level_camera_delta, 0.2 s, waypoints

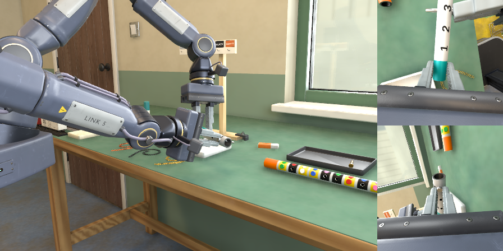R 56 202 778, 70 29 65, -27 95 -13, 9. L 35 200 877, 0 95 -30, -88 -14 -45, 24. Camera 292, -1 21 98, 100 2 0

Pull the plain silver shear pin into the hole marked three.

R499499500500500499517 L500500500501500500476
